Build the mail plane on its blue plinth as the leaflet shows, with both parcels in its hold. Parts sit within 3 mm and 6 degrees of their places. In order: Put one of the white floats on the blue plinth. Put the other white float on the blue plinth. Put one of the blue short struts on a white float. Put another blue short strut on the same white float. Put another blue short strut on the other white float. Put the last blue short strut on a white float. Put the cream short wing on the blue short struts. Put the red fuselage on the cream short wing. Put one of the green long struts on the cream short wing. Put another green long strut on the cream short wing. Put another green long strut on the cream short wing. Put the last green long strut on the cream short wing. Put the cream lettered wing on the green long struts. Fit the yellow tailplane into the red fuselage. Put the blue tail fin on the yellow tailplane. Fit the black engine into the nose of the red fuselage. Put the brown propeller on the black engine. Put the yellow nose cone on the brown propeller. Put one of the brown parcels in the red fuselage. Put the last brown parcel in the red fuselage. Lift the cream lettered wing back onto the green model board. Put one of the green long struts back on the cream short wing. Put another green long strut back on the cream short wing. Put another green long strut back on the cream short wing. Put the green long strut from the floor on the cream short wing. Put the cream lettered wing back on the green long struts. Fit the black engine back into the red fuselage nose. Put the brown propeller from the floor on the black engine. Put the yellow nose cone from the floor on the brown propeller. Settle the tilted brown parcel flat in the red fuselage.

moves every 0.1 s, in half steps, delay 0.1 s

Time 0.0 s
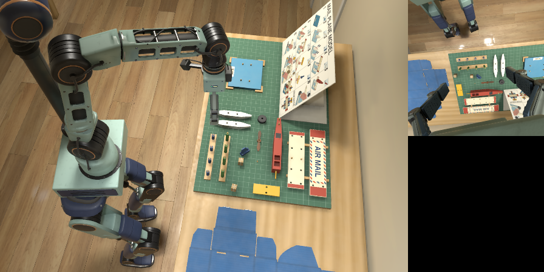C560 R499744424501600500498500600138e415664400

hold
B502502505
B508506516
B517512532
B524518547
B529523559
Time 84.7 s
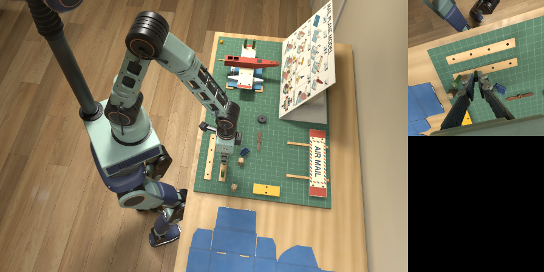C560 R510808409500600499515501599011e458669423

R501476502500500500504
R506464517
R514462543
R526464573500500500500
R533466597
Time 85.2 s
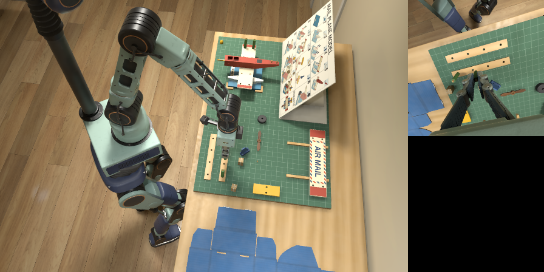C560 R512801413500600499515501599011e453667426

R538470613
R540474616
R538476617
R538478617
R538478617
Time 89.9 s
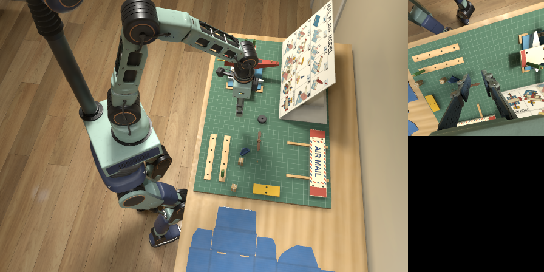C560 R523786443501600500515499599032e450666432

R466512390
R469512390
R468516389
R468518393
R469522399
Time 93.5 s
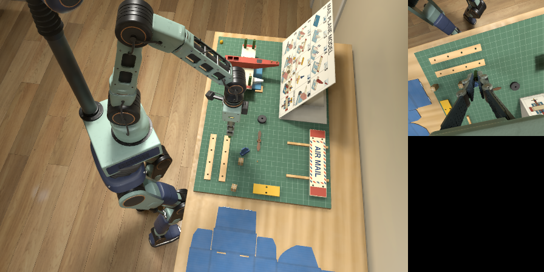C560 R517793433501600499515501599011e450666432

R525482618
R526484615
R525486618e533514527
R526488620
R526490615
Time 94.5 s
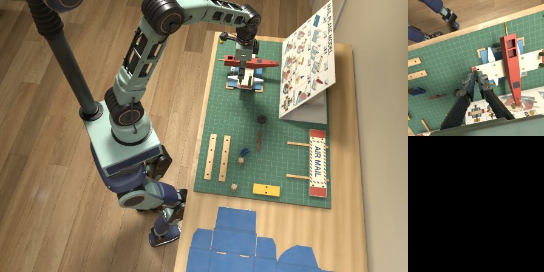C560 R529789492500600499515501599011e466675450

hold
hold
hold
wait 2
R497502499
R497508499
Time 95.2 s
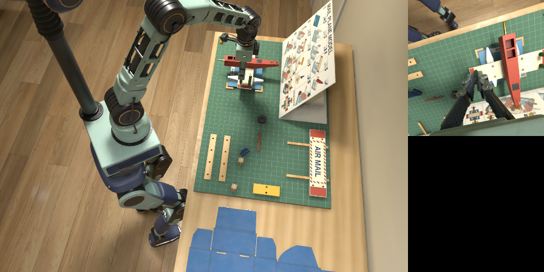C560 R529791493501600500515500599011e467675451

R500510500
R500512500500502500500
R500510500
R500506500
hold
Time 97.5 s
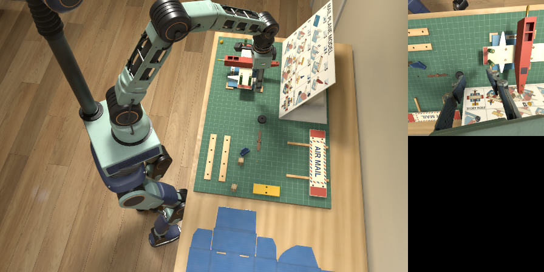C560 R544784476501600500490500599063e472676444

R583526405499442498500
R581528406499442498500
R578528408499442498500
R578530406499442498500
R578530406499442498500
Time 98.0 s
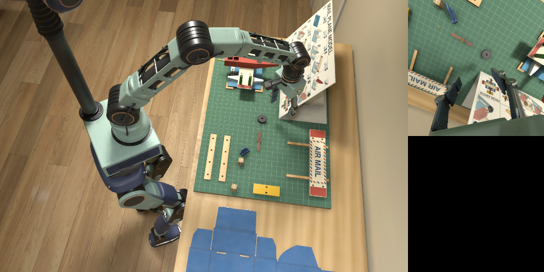C560 R569792448500600500435500576080e491690429

R577532407499442498500
R577534404499442498500
R575534408500442500500
R572538410501448497500
R567540415501460497500
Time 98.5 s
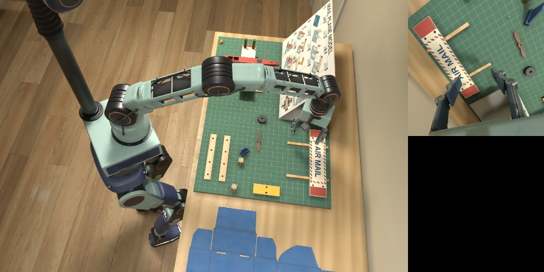C560 R588800424499600500406499535080e504708419

R549538435499476498500
R529538463498490497500
R513526487498496497500
R507510496
hold
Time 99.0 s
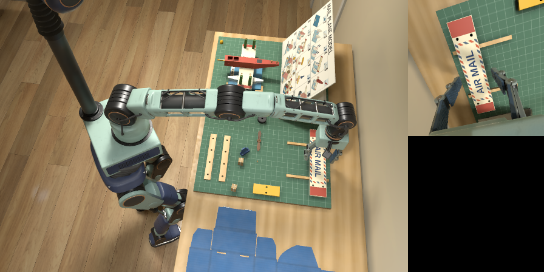C560 R599810409500600500401500514080e512729414

hold
hold
hold
R498514501
R498528501500502500500
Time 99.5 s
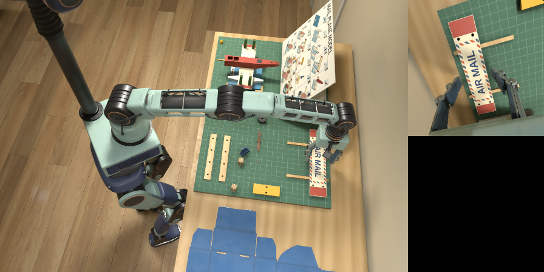C560 R599811409500600499401500514080e512729414

R500528500
R500520500500500500475
hold
hold
hold
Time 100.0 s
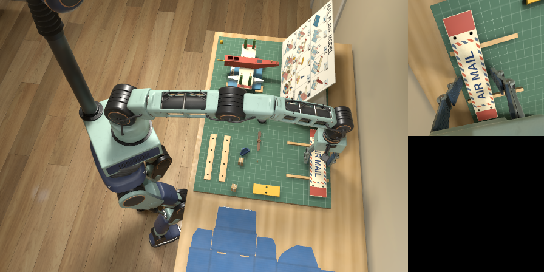C560 R599816409500600499401500515063e512731414

R500500500
R500500500500500500494
R500498500500500500494
R497484499
R489466497
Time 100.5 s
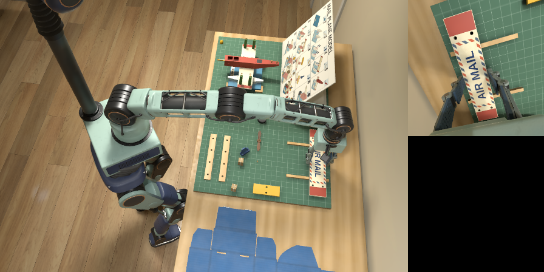C560 R599816409500600499401500515059e512729414

R466448495
R440438494e452394471
R419430505e433378475
R410432524
R406438550
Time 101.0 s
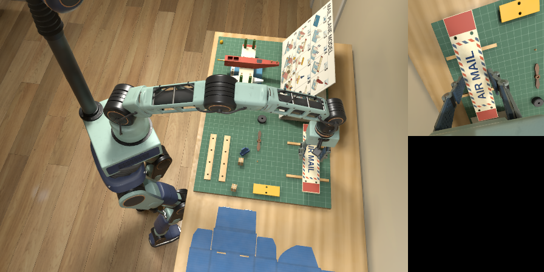C560 R587802409501600499401501515059e502708410

R409446567
R421456578
R428462590
R436466602
R441470606
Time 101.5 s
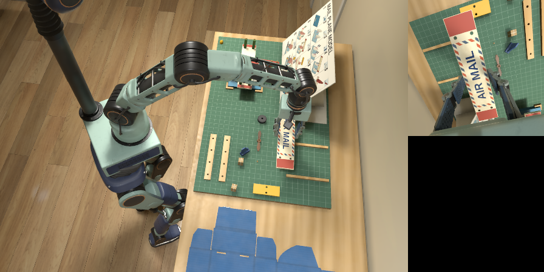C560 R562787430501600499401501515059e480682419

R449478608
R454482612
R457484615
R460486615
R465490615
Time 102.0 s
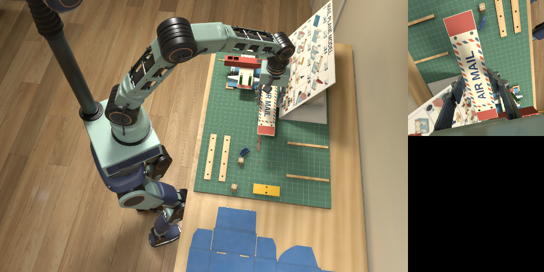C560 R550782457501600499401501515059e475677428

R468492617
R471496618
R475500616
R479504616
R481506619
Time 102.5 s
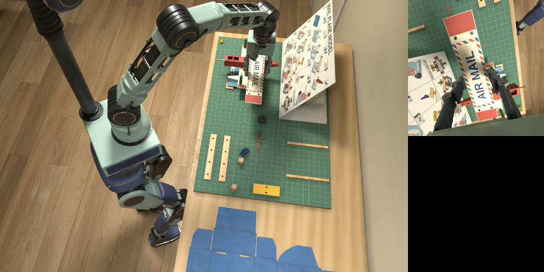C560 R541780493500600499401500515059e477680444

R484514608e525530548
R487520590
R493526558
R498526527
R499516510
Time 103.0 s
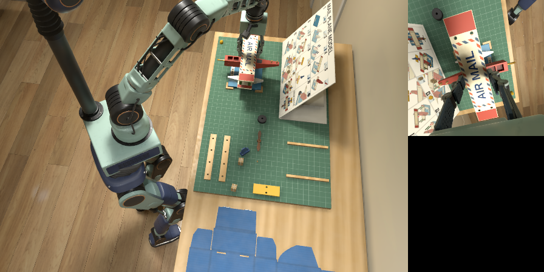C560 R538785516500600499401500515059e482686454

hold
hold
hold
hold
R501500497
R501502497
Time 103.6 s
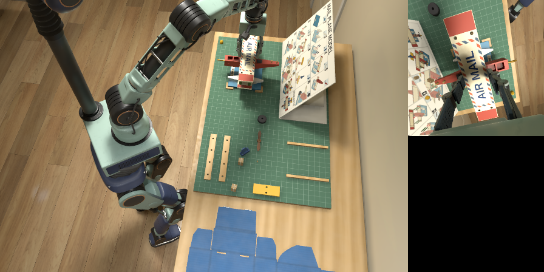C560 R538787517500600500401500515059e483687455

R499506498
R500510500
R500512500
R500510500
R500506500502500499500
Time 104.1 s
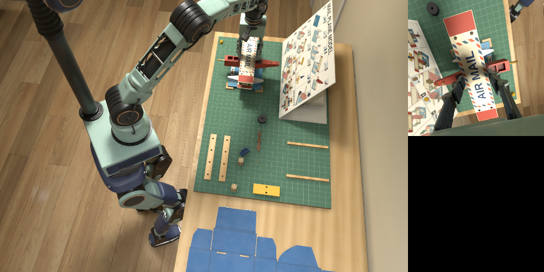C560 R538789516500600500401500515059e483688455

hold
hold
hold
R499500503
hold
hold
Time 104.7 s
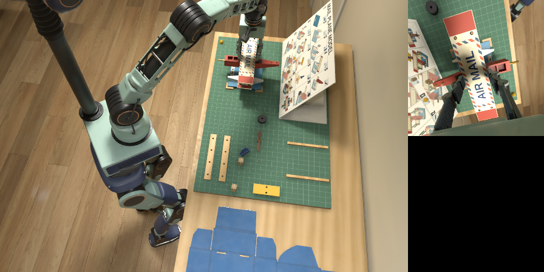C560 R537789517501600500401501515059e483688455

hold
R500500500500500500513
hold
hold
hold
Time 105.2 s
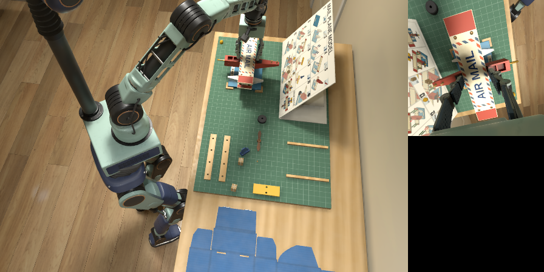C560 R537789517501600500401501515071e483688455

hold
hold
R500492500
R500474500
R503458482500502500500
R505454450500506500500
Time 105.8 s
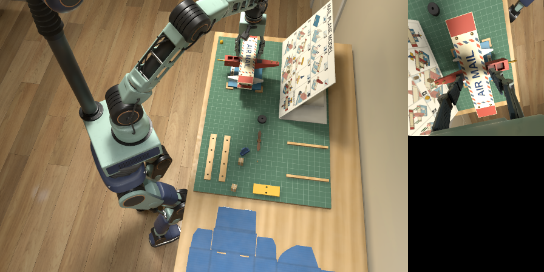C560 R537786516501600500401501515072e482687455

R507462419500516500486
R509474396500528500500
R511488383500538500500
R511498379499542503500
R512504381499542503500
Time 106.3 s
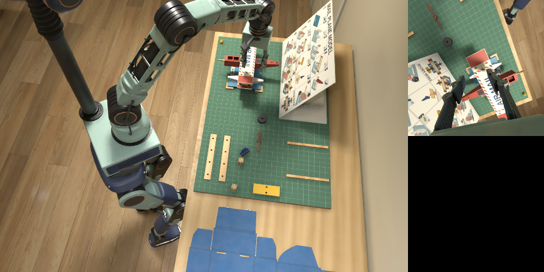C560 R540778491501600501408501538058e474678443

R512510378498544501500
R511514379500544500500
R510518382500542500500
R510520382498542501500
R511524383498542501500
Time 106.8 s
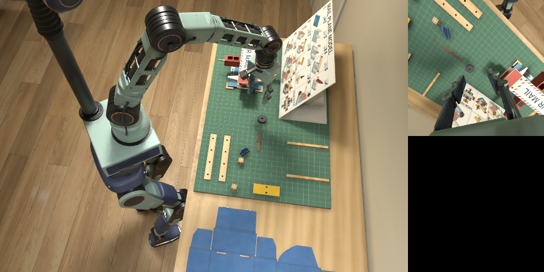C560 R543782457501600501431500572058e468673433

R511526383498542501500
R511530383497544499500
R509532384497544499500
R509534387500542500500e517512462
R510536386500542500500
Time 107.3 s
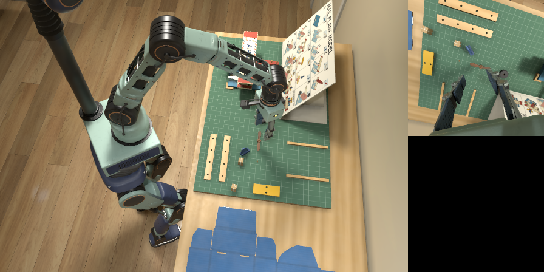C560 R545790425500600500466500594058e470674425

R510540386500542500500
R510542389497542499500
R510546389497542499500
R508550394500534500500
R508552406499524498500
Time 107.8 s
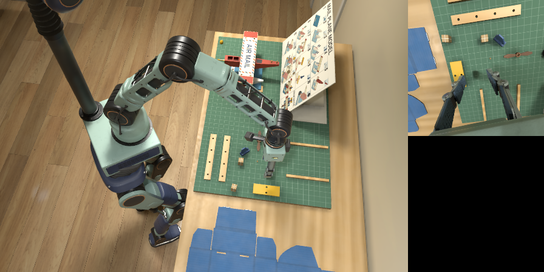C560 R548802394500600500506500600058e477680414

R506548429499514498500
R502540461499506498500
R503528482
hold
hold
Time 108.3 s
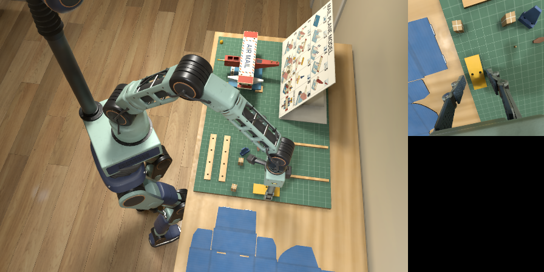C560 R549812380501600500515500599058e484688406

hold
hold
R497508502498500501500
R494516506
R494516506
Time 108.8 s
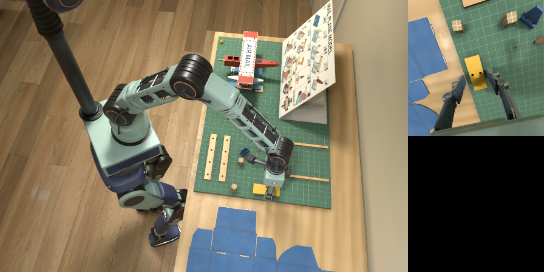C560 R548814381501600499515501599058e485688406

R497512502500500500475
hold
hold
hold
hold
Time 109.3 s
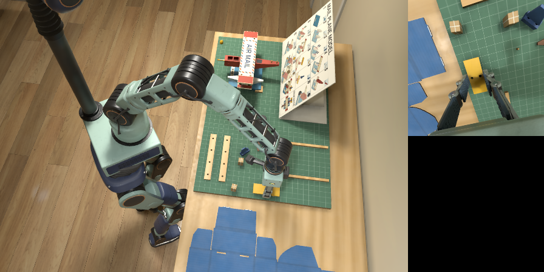C560 R548816381501600499515501599037e485689406

hold
R500498500500500500493
R502484503
R503470512
R504464542501494502500
R508466575501486502500
R513466602498474501500
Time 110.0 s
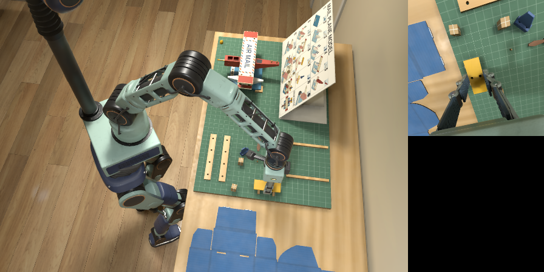C560 R548810385500600500513500599037e483686409

R514468616498462501500
R514470620500454500500
R514472620503452501500
R515474622503452501500
R516474623500452500500
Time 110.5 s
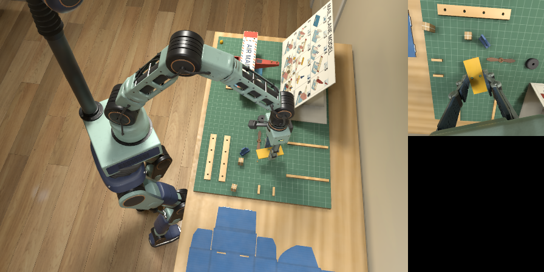C560 R552801416500600499477501597037e480681421

R515474622500454500500
R515474624503452501500
R514476620503452501500
R514476620502452499500
R515476624502452499500e521520531
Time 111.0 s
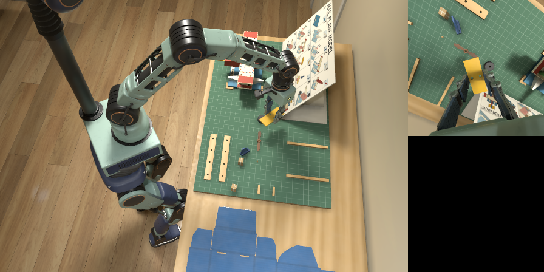C560 R557794450500600499436500577037e482682431

R515478624500452500500
R516478623500452500500
R516478623502452499500
R515480622502454499500
R514484620502458499500
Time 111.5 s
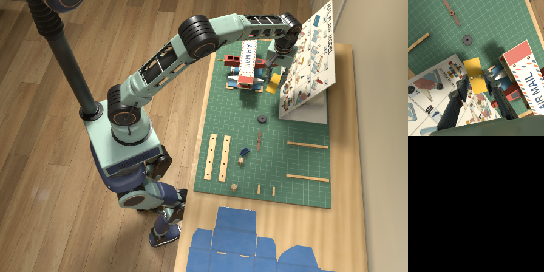C560 R561787488500600499407500536037e491692446

R514490611502470499500
R512498593502482499500
R507510559502490499500
R503520528
R503516510
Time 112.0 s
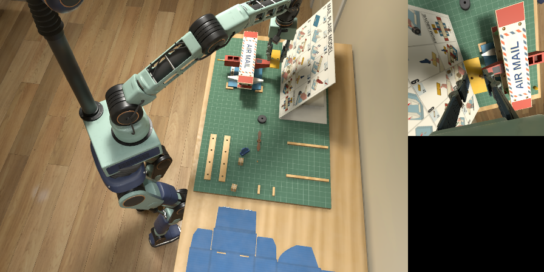C560 R564787512500600500401500515037e496704459

hold
hold
hold
hold
R499502498
R499504498500498500500
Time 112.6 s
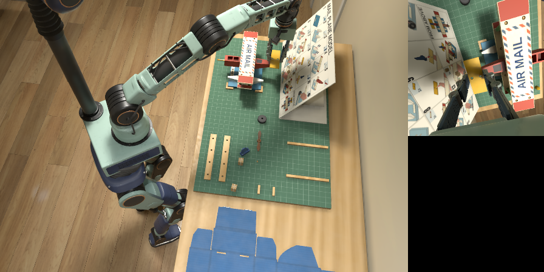C560 R564788513500600500401500515037e496704459

R499506498
R500508500
R500510500
R500510500
R500510500
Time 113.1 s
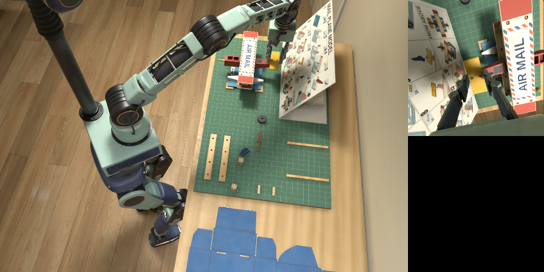C560 R564790512500600500401500514037e496704459

R500510500
R500510500
R500508500
hold
hold
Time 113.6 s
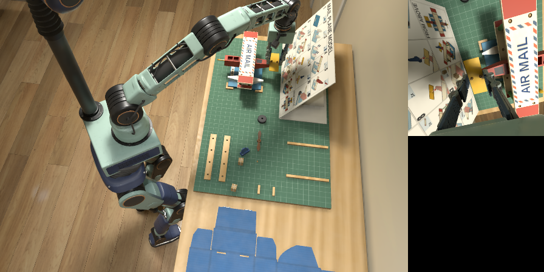C560 R564793512500600500401500514037e497705459

hold
R500500500500500500512
hold
hold
hold
R499492498
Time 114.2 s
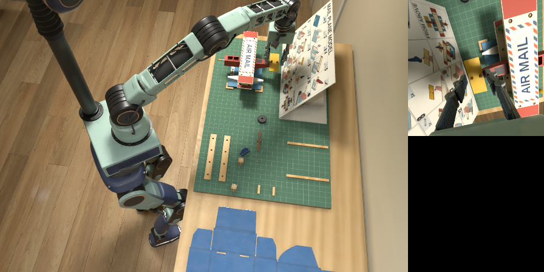C560 R564793512500600500401500514050e497705459

R499478494
R498470473500504500486
R495470442500508500500
R489476413500516500500
R481486395500524500500
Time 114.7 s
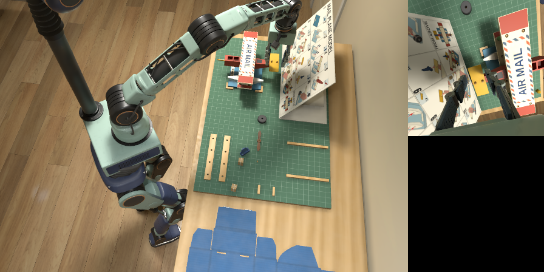C560 R564787504501600500402501519050e495700454

R475494386500528500500
R472500388498530501500
R469506388499532503500
R465510388499532503500
R460512388498530501500
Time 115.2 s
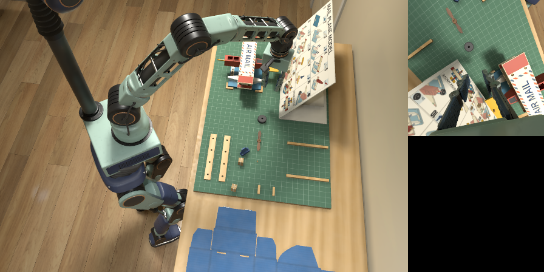C560 R555787470501600500412501548036e481682436

R458514392498530501500
R457516395498530501500
R455520394501530502500
R450524399500530500500
R448528403498530501500
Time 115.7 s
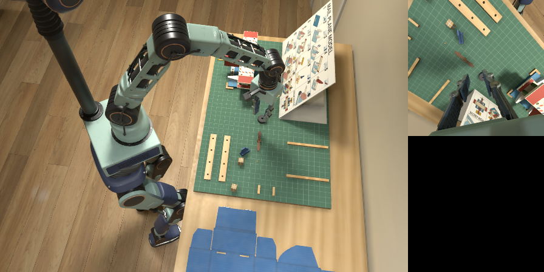C560 R544791443501600501428500569036e472675428

R447534406498528501500
R452540417498520501500
R462542441498512501500
R479540469498506501500
R493528488e513508487
